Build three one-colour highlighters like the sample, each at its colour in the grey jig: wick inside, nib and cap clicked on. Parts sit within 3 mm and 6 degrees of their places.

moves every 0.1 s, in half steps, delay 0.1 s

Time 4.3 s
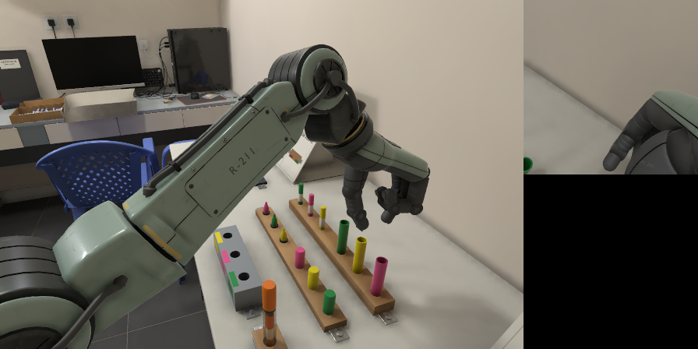C527 R543578355506600502596494526005t520536647i522569647m508553588r486548578e450554293

R504522494500490498500t499492503i498514504r500500502
R502512498500494498500i499507501
R500504500i499506501
Rt500499500
hold
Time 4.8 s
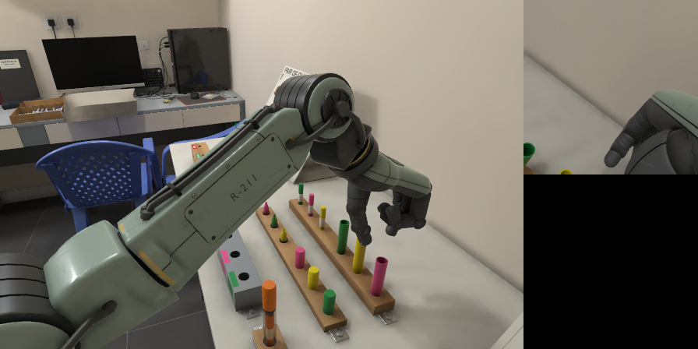C527 R544582354507600503594492532016t520531649i520581650m508553590r487548580e448556290

hold
R501508486
R503518474
R503526474
R503530478
R502532488
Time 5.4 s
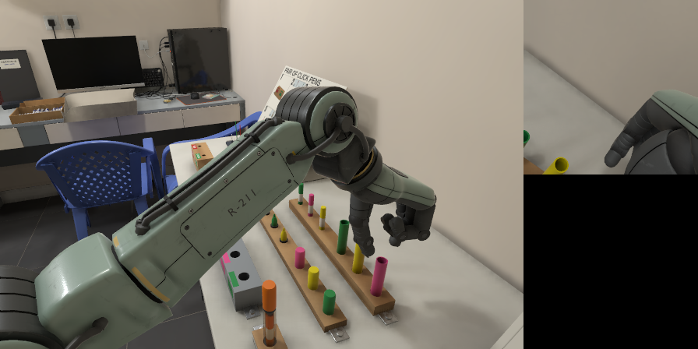C527 R544586350507600503594492532017t520531649i520581650m508553590r487548580e447557287

R500528498t500503500i500498500
R500524500t500506500i500495500
R500520500i500495500
R500512500t500505500i501494500
R500506500t500504500i501494500
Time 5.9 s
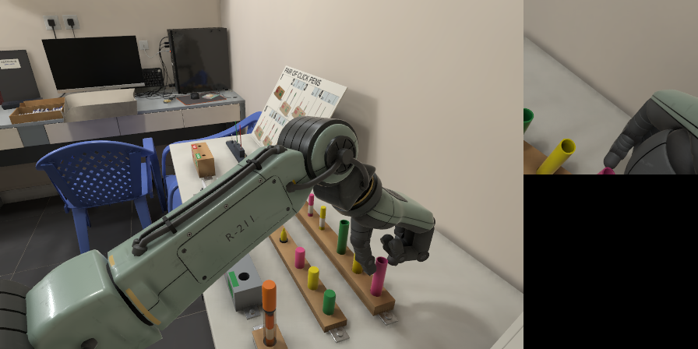C527 R545593348507600502594492532010t520536649i521577650m508553590r487548580e445559285

Rt500504500i501494500
Rt499504500i500494500
Rt500502499i500497499r500500499
R500498500t501506498i501494498m500500498r500500497
R500484500t502510496i502491496m500499496r500500496
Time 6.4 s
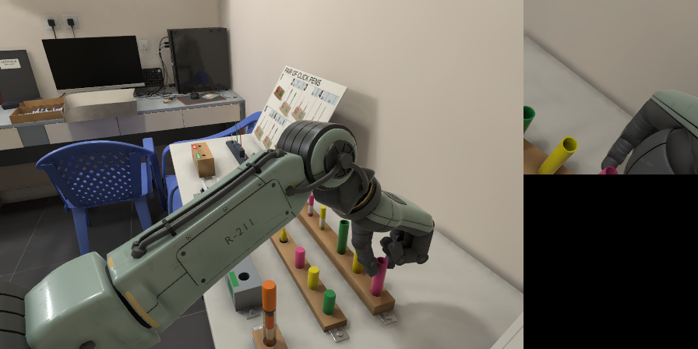C527 R545594348507600503594492532005t519538649i521572651m508553590r487548580e445559285

R498466500t501511497
R484452505i501490497m500500496r500500496
R466446511m500500496
R443454518m500500496r500500497
R425468525m500500496r500501497
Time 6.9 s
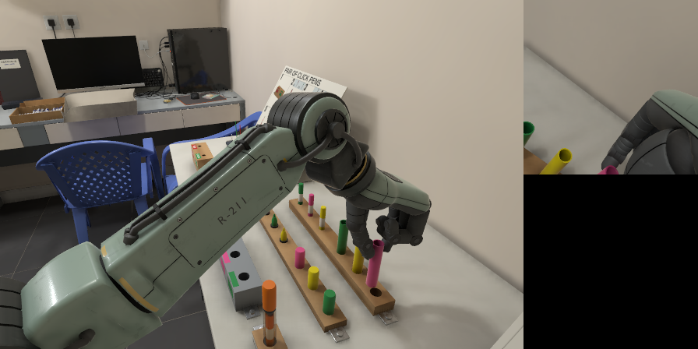C527 R541584350508600503594492532003t520540648i521572650m508552584r487549574e444559286

R415480529
R411486527m500500496r500501497
R411490527
R411494529m500500497r500501497
R411500529m500501497
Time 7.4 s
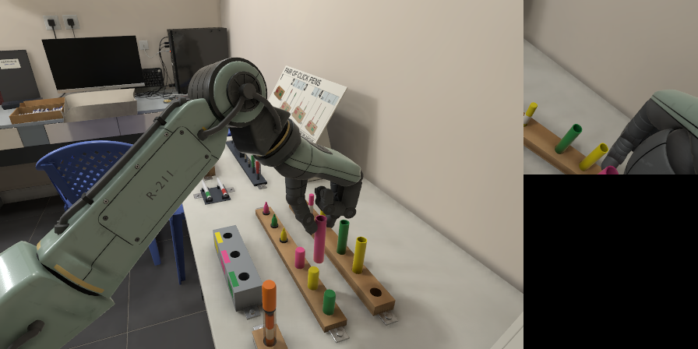C527 R518578357508600503594491532003t520539648i521571650m508552579r487550570e433562286

R411502529
R411504529m500501498r500501499
R413508527
R425512523
R441514520
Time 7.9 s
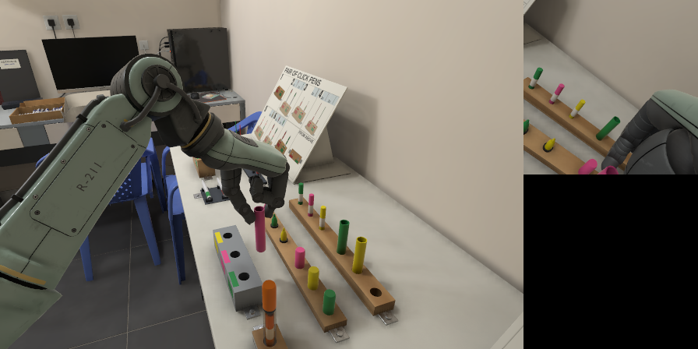C527 R494579364508600503594492532004t520539648i521571650m508554575r486551568e423564284

R463514513
R482512505
R492508502
hold
hold
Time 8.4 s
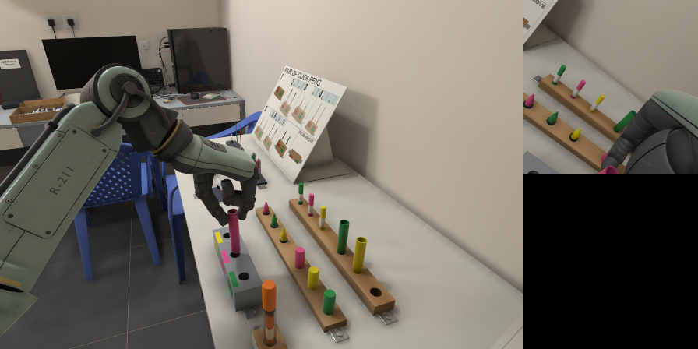C527 R484582367508600502594492532004t520539648i521571650m508554575r486551568e420565282

R500500500
hold
R500506500
R498512500
R498516500
R500516500
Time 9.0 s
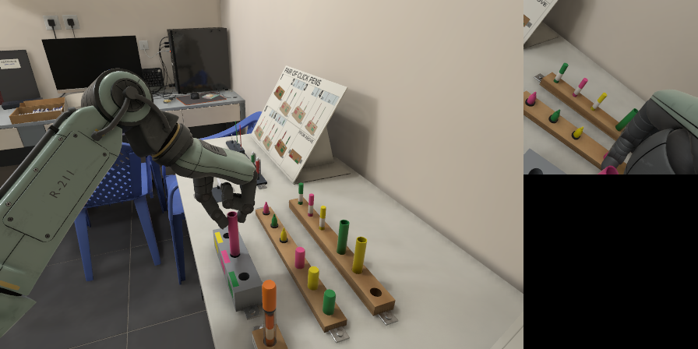C527 R484584367507600503594492532004t520539648i521571650m508554575r486551568e420565282

R500522500
R500526500
R500532500
R500534500
R500526500
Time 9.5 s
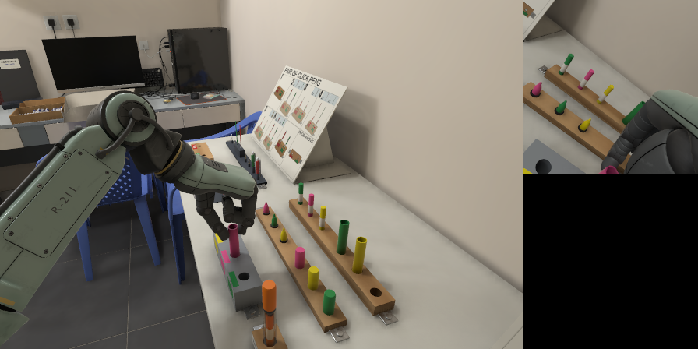C527 R484591367507600502594492532004t520539648i521571650m508554575r486551568e419566279

R500516500
R500508500
hold
hold
R500502500t501505499i501495499
R500504500t500501500i500499500
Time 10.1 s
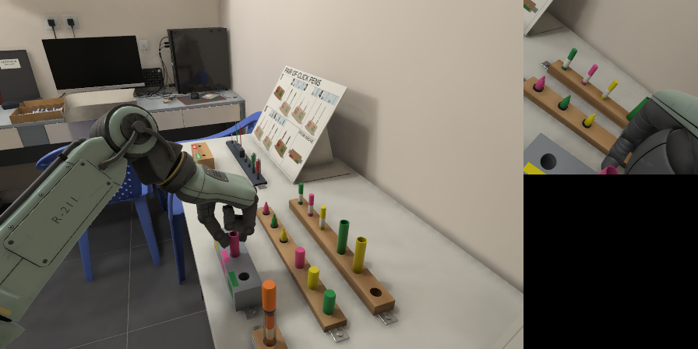C527 R484594367507600503594492532004t520540648i521571650m508554575r486551568e418566278

Rt500499500i500501500
Rt500499500
Rt500499500i500501500
Rt500499500i500501500
R500498500t500495500i499505500m500500501r500500501
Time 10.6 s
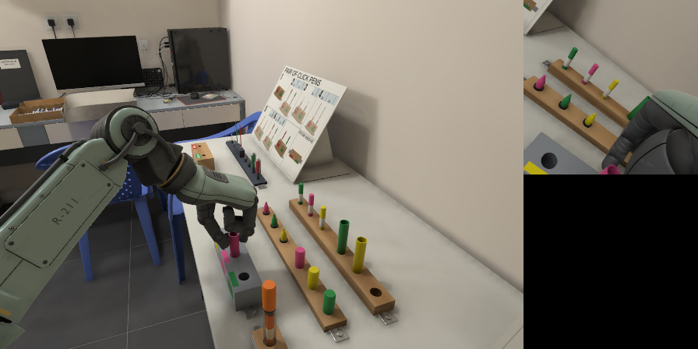C527 R484594368507600503594492532006t520538649i521573650m508554575r486551568e418566278

R500492500t500493500i499507500m500500502r500498505
R500480500t500495500m500499508r500499506
R504468500t500498500m500499506r500499506
R522458497m500499509r500499507
R544456494m500500506
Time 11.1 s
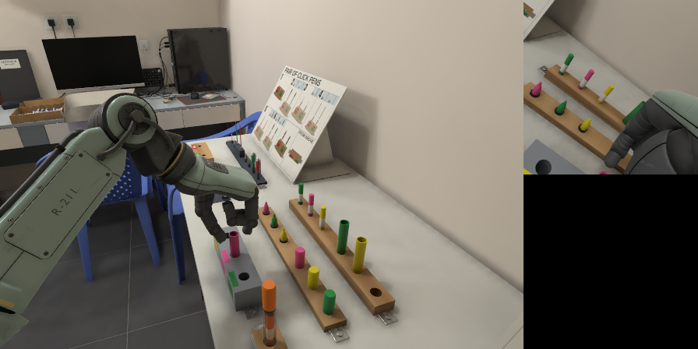C527 R485589367507600503594492532015t519532649i520581651m508552582r486550574e419566279

R570464493m500500506r500499504
R588476491
R596484490m500500502
R596488490r500500501
R597494488
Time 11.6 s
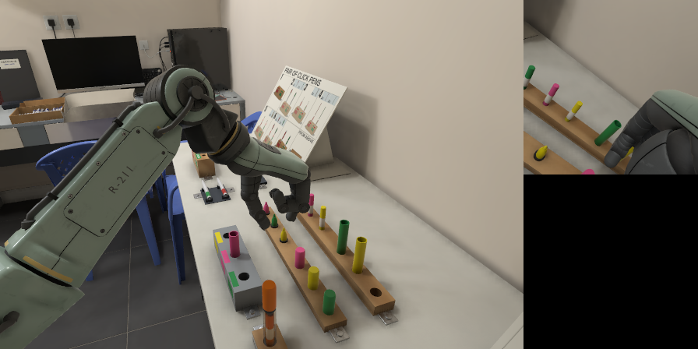C527 R507582365507600502594493532015t519532649i520581651m508552589r487549579e428563286

R599500488
R598506490
R594510490
R580516491
R560520494
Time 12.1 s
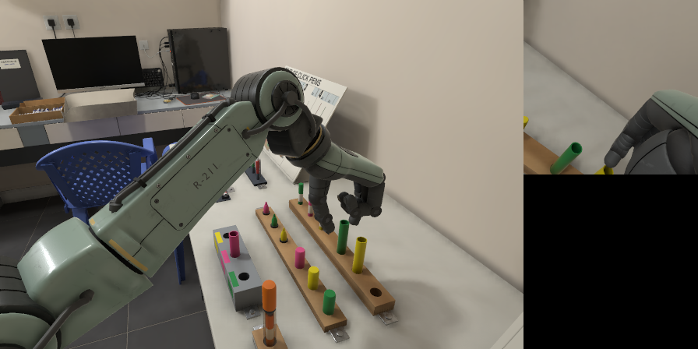C527 R533583362506600502594493532015t519532649i520581651m508552589r487549580e442558292

R536520495
R516518497
R504510500
R500504502
hold
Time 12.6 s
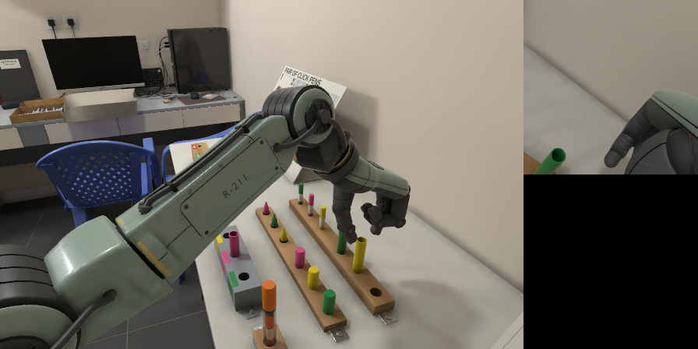C527 R541587361507600502594493532015t519532649i520581651m508552589r487549580e446556292

hold
R500514500
R500528500t500502500i500496500
R500530498t500505500i501493500
R500524500
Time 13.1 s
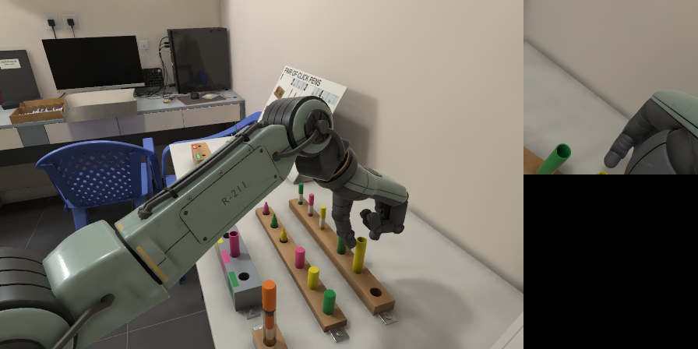C527 R541591362507600502594492532013t519533649i520579651m508552589r487549580e446556292

R500514500t500504500i501493500
R500508500t500504500i501493500
Rt500504500i501493500
Rt500501500i500497499
Rt501505498i501494497m500500499r500500498
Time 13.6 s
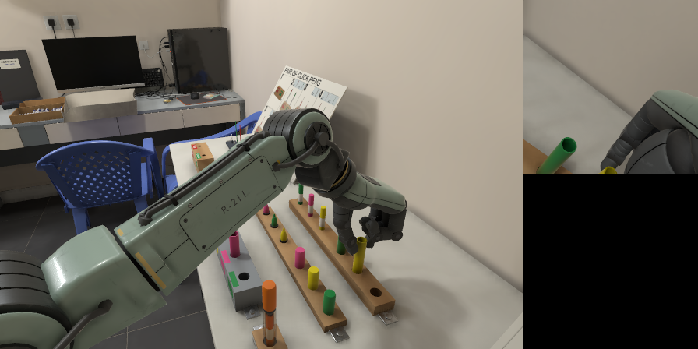C527 R541594362507600503594492532005t519537649i522571651m508552589r487549580e445557291

R500498500t501509497i501491496m500500496r500500496
R500484500t501511497i501490497
R498466500m500500496r500500496
R484452505m500500496r500500497
R465446513i502490497m500500496r500500497
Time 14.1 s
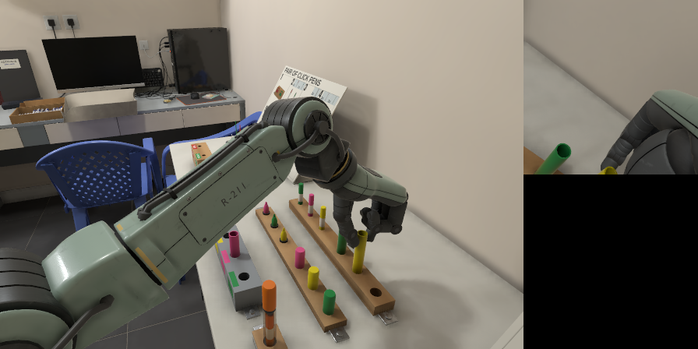C527 R540589362507600503594492532004t520538648i521570650m508552585r487549575e446556292

R441454520m500500496r500501497
R423468525
R413480529m500500496r500501497
R411486531
R411492531m500501497r500501497
